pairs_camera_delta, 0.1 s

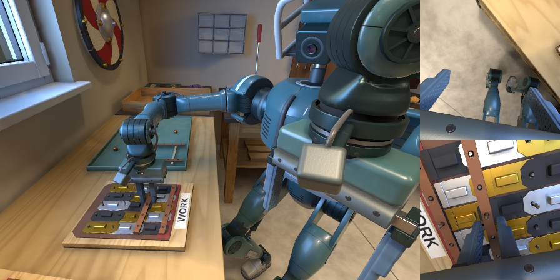R -174 165 585, -1 89 47, -100 -2 1, 21. L 120 107 244, -2 89 46, -58 -39 72, 110. Base. Camera 455, 2 -89 -46

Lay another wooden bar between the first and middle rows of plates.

R: position x=+0 y=+0 z=+0 grip=+2 | base forward=+0 left=+0 turn_left=+0.0
